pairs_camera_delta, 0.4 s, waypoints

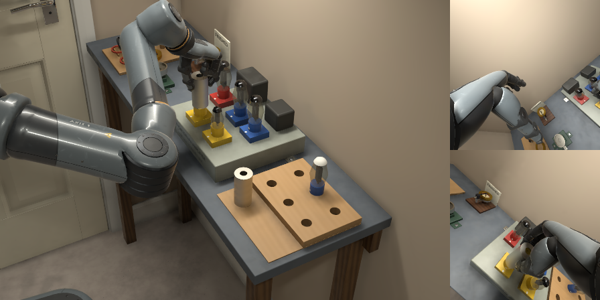R -59 -159 1406, -2 76 65, 80 -38 47, 30, tips 16 23 123, 26 71 125, 6 70 125, -14 42 56. L -118 -488 1399, 0 78 63, -93 23 -29, 96, tips 17 13 122, 29 -106 123, 6 -107 125, -18 -107 121. Camera 898, 0 -78 -63

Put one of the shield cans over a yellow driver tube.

R: position x=+0 y=+22 z=+18 rotation rx=+0.1 ry=+0.0 rz=+0.0 grip=-15 thumb thumb_x=+3 thumb_y=+26 thumb_z=-8 index index_x=-1 index_y=-14 index_z=-3 middle middle_x=+0 middle_y=-13 middle_z=-4 ring ring_x=+0 ring_y=+0 ring_z=+1 | L: position x=+0 y=+0 z=+0
